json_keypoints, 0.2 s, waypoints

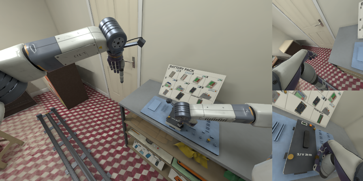R 407 -391 39, 1 1 -100, 22 -98 -1, 2, tips 17 33 107, 19 57 108, 7 45 63, -10 43 56, -22 42 51. L 588 -39 341, 0 0 -100, -100 0 0, 96, tips 15 12 123, 21 -106 124, 4 -106 125, -13 -107 122, -28 -104 102. Base. Camera 135 -20 560, 79 -18 -58, -23 -97 0
{"right": {"points": [405.4, -392.2, 158.7, 404.2, -379.5, 38.9, 409.1, -401.5, 38.6], "thumb": [16.5, 33.3, 106.9], "index": [18.6, 56.7, 107.9], "middle": [6.8, 44.8, 62.7], "ring": [-10.0, 43.2, 55.8], "little": [-21.9, 42.0, 51.1]}, "left": {"points": [588.2, -39.6, 460.9, 530.3, -39.5, 340.9, 646.3, -39.5, 340.9], "thumb": [15.0, 12.0, 123.1], "index": [21.1, -105.7, 124.2], "middle": [4.0, -106.2, 125.3], "ring": [-12.6, -106.9, 121.5], "little": [-28.2, -104.4, 102.2]}, "base": [0.0, 0.0, 0.000]}

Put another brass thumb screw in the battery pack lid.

{"right": {"points": [408.9, -388.8, 159.7, 411.9, -379.8, 39.7, 405.9, -398.9, 39.8], "thumb": [17.8, 38.2, 103.7], "index": [19.4, 50.4, 104.6], "middle": [6.8, 44.8, 62.6], "ring": [-10.1, 43.5, 55.5], "little": [-21.6, 42.1, 51.2]}, "left": {"points": [588.9, -39.6, 461.2, 530.9, -39.6, 341.2, 646.9, -39.6, 341.2]}}
